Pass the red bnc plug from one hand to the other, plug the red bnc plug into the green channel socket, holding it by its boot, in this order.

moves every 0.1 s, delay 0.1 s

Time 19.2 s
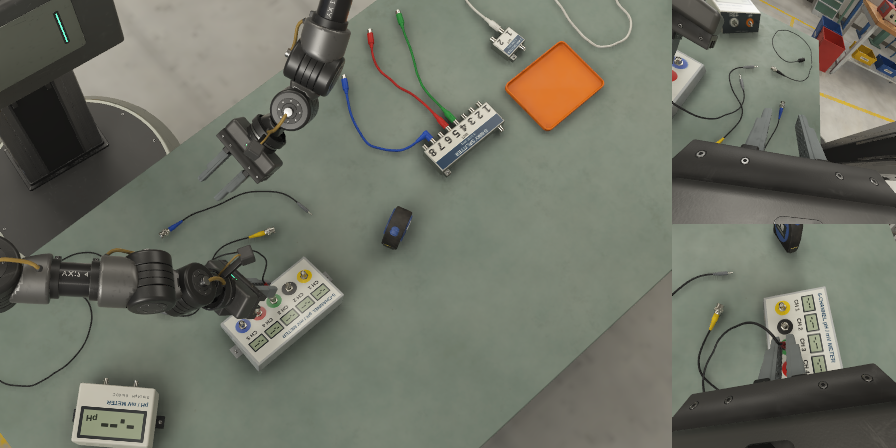C572 R496920357561576521566466433008e392854344 L468907398432556452435484574034e528826480

R501503499
hold
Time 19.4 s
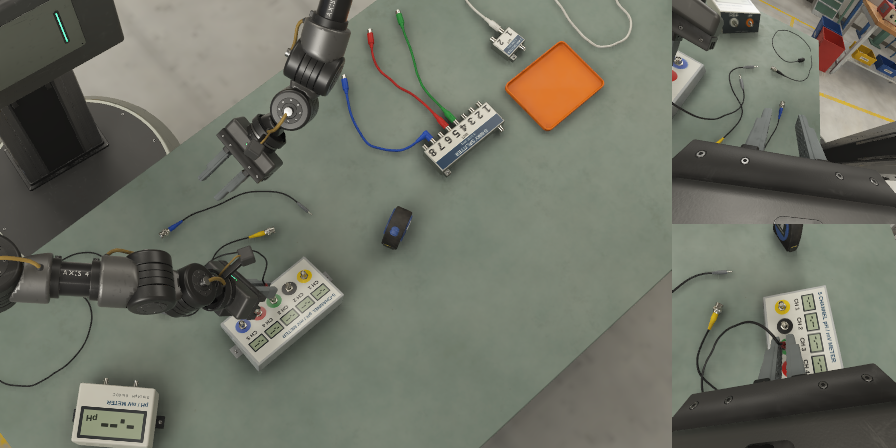C572 R496921357561576521566466433008e392854344 L468907399432556452435484574034e528826480

hold
R500501499
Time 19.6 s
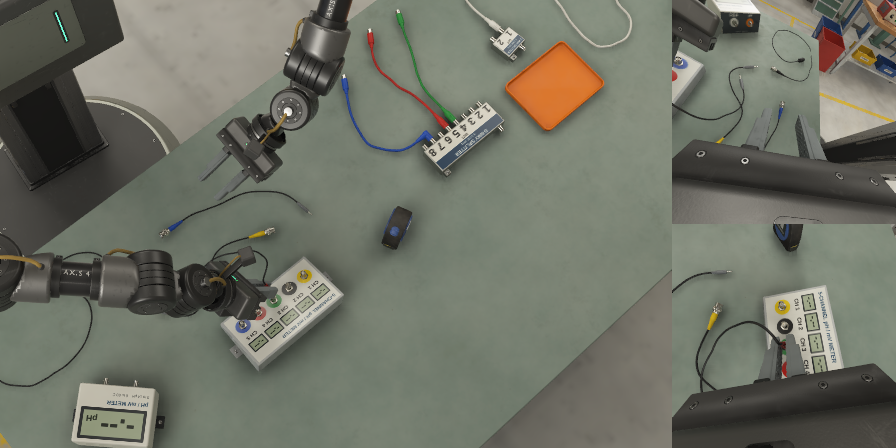C572 R496921357561576521566466433008e392854344 L467907399433556452435484574034e528826480

hold
hold
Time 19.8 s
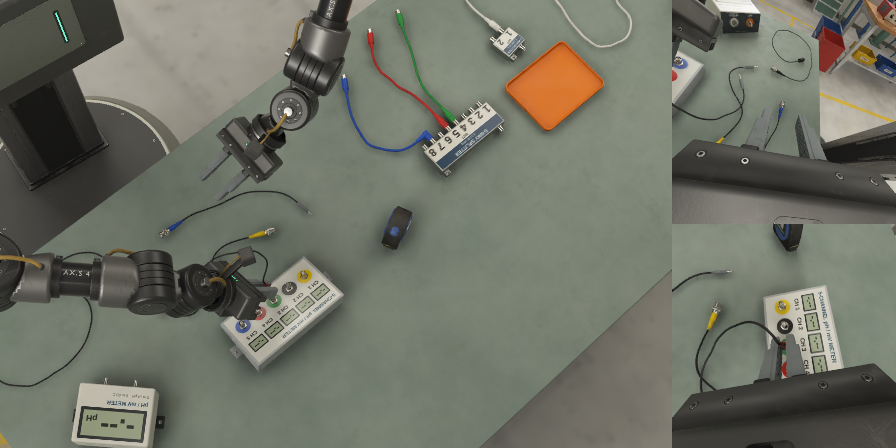C572 R496921357561576521566466433008e392854344 L467907399433556452435484574034e528826480

hold
R501504499
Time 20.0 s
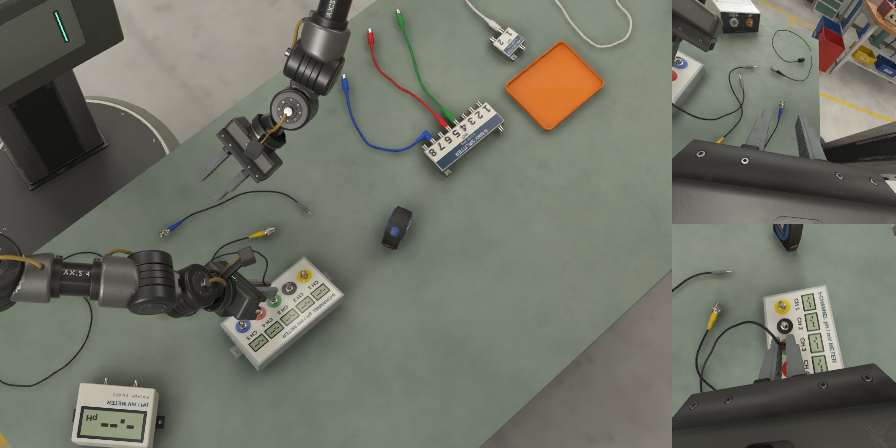C572 R496921357561576521566466433008e392854344 L467907399433556452435484574034e528826480

R502507498
R502509497
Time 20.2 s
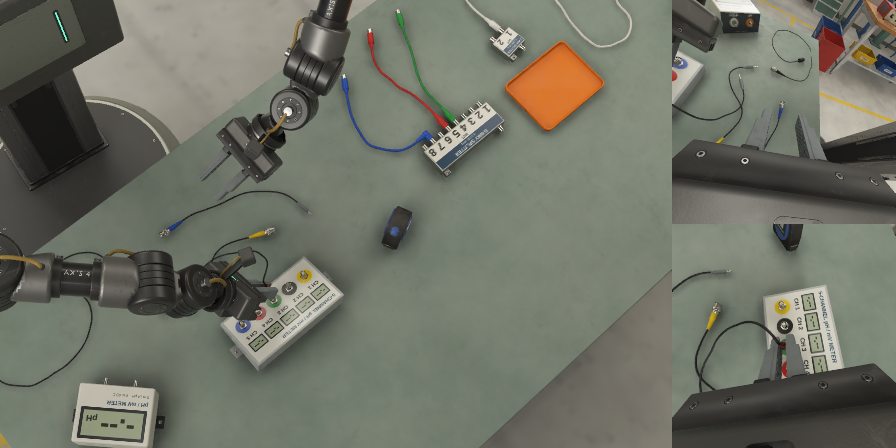C572 R496922356561576521566466433008e392854344 L467907399433556452435485574034e528826480

R502511497500500500500
R502510497
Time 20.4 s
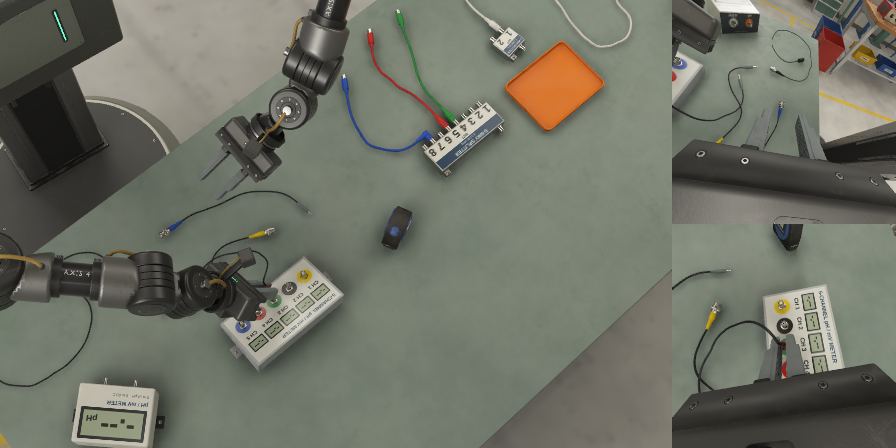C572 R496922356562576522566466433008e392855345 L467907399433556452435485574034e528826480

R502509497
hold
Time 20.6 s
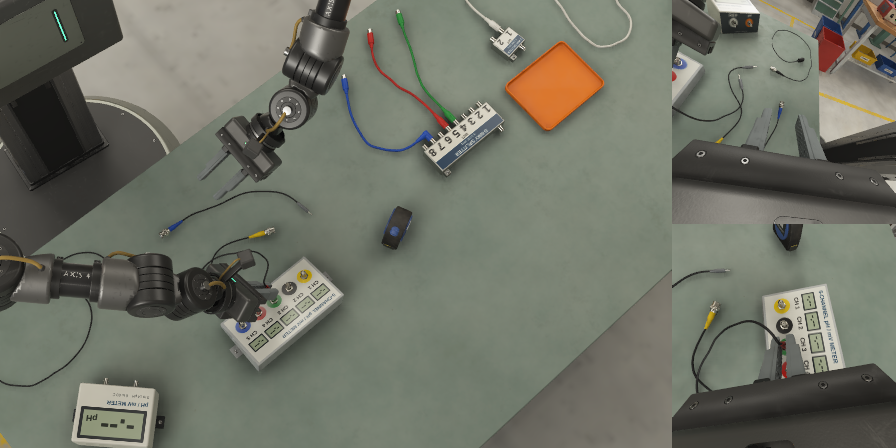C572 R496923356562575522566466433008e392856344 L467907399433556452435485574034e528826480

hold
hold
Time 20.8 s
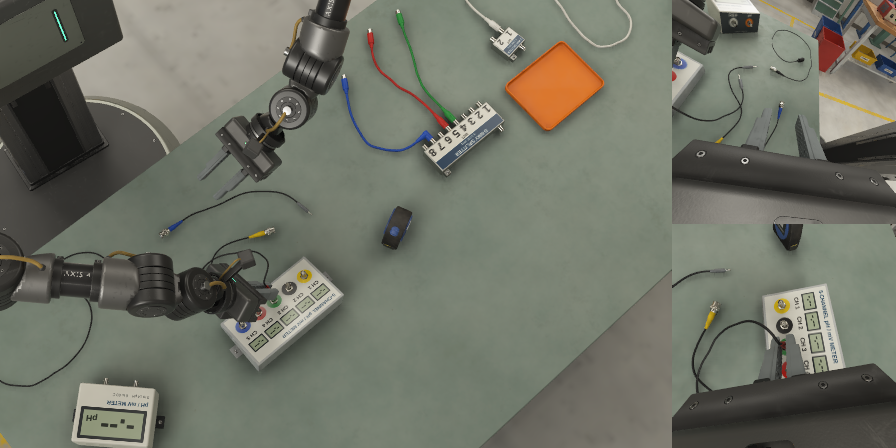C572 R496923356562575522566466433008e392855345 L467907399433556452435485574034e528826480

R501505498501508499500
R501502499503516497500
